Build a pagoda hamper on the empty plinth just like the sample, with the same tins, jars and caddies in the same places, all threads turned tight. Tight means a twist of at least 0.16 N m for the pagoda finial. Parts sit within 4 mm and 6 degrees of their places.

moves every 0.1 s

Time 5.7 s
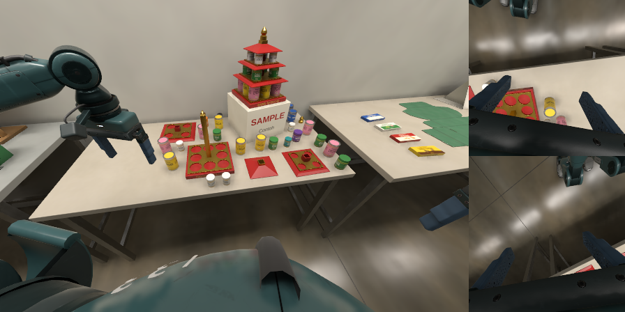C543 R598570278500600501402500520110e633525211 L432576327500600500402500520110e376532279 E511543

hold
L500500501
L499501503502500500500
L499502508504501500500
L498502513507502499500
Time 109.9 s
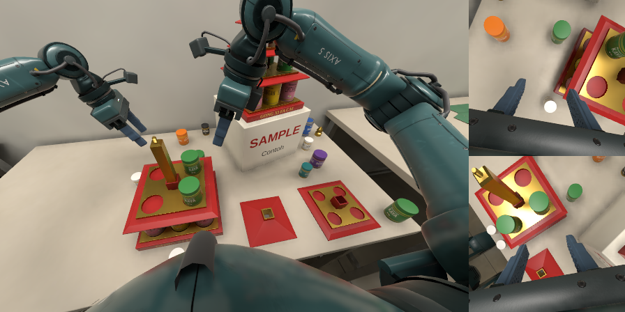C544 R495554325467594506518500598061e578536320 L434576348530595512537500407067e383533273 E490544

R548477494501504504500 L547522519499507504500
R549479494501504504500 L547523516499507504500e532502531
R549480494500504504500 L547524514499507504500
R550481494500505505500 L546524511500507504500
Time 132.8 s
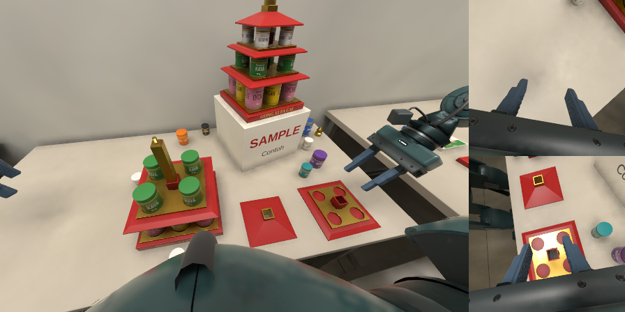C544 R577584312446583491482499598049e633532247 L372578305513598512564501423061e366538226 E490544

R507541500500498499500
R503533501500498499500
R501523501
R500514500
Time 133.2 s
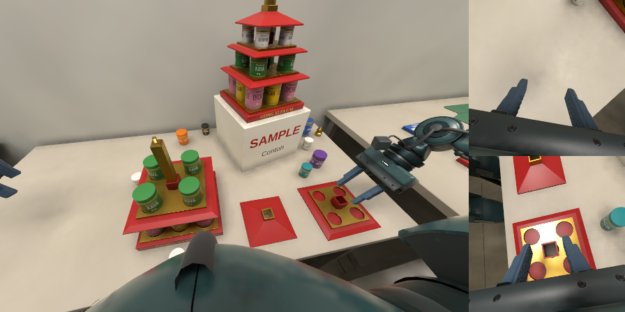C544 R579598312447584489479500598049e633533250 L372578305513598512564501423061e366538226 E490544

R500506500
hold
hold
hold
R500506500
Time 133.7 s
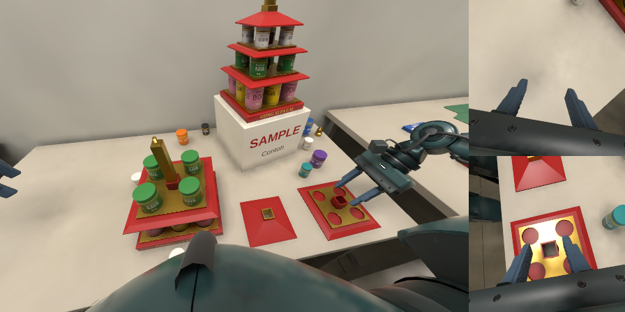C544 R579600312447584489479499598049e633534250 L372578305513598512564501423061e366538226 E490544

R500514500
R500519500
R500519500
R500517500
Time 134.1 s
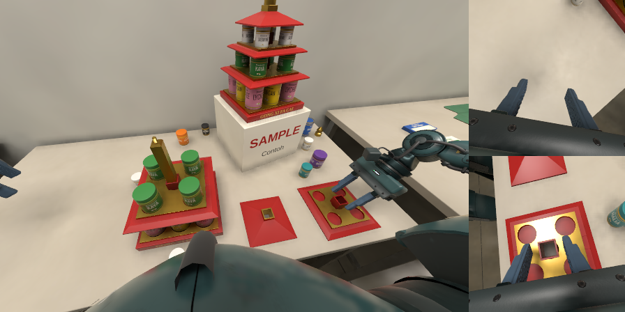C544 R579607312447584489479499598049e633535252 L372578305513598512564501423061e366538226 E490544

R500514500500500500469
R500508500
R500504500
hold
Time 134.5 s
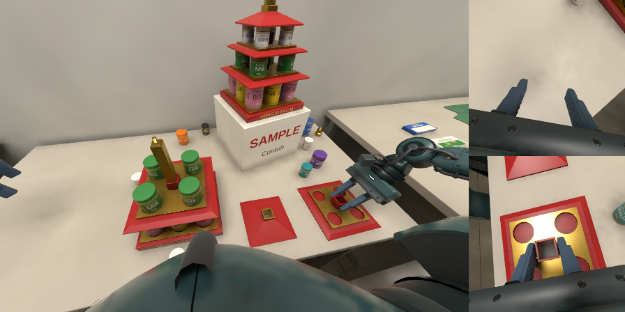C544 R579611312447584489479499598030e633536254 L372578305513598512564501423061e366538226 E490544

R500501500
hold
hold
R500490500
R500478500
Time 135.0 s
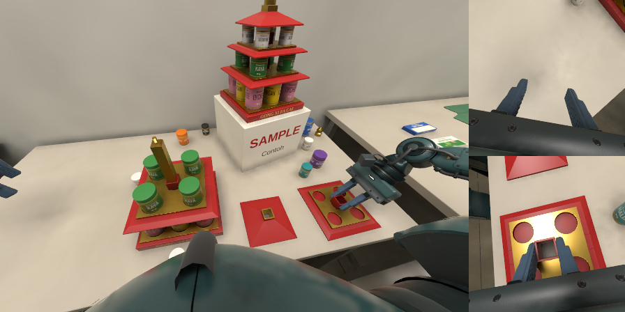C544 R579610312447584489479500598030e633535253 L372578305513598512564501423061e366538226 E490544

R497463500
R494453500
R490447500
R486447500e501503496
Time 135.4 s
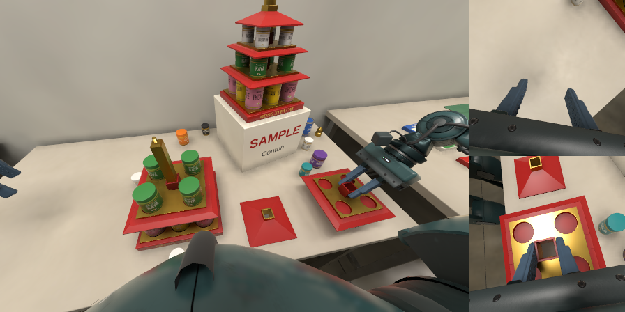C544 R577591312447584490480499598030e633533249 L372578305513598512564501423061e366538226 E490544

R479450500
R474451500
R469455500500500500500
R465457500
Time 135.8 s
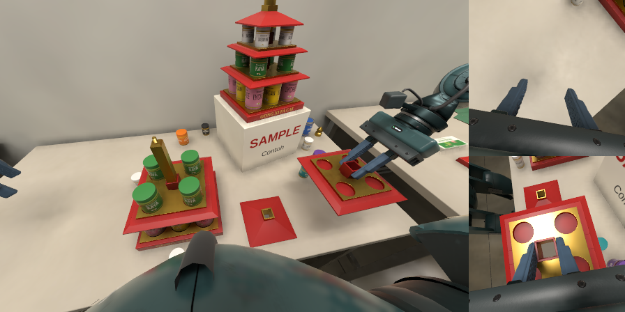C544 R566571313447584490480499598030e633536254 L372578305513598512564501423061e366538226 E490544

R461460501
R458464501500501501500
R455467501
R453471500e478507555
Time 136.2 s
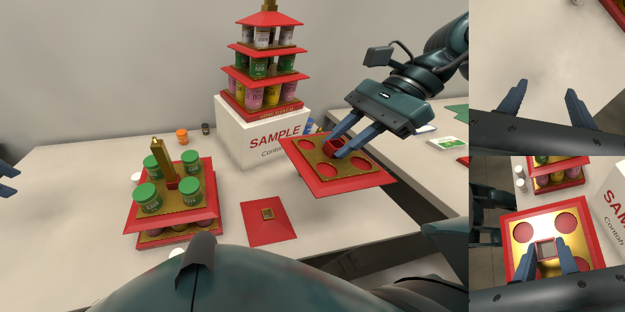C544 R549555313447584490481499598030e629542274 L372578305513598512564501423061e366538226 E490544

R452474500
R450476500
R448479501
R448481501
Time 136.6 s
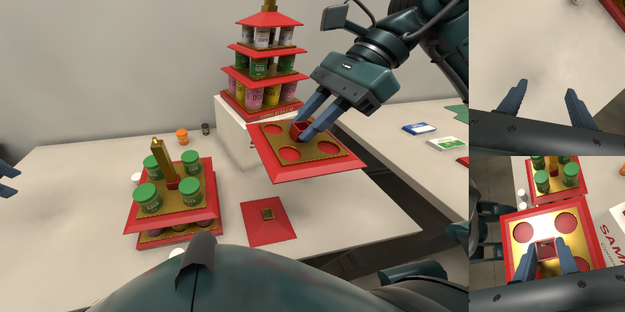C544 R528545313446584490480499598030e615542297 L372578305513598512564501423061e366538226 E490544

R447483500
R446485500
R446488500500501500500e457483529
R446489500
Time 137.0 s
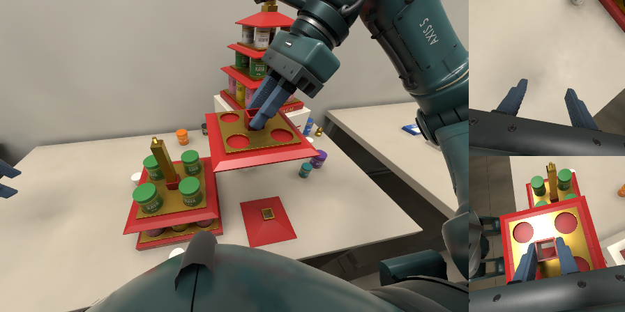C544 R505539313447584490481500598030e595536312 L372578305513598512564501423061e366538226 E490544

R446491501501501501500
R445493501
R445496501
R446497501
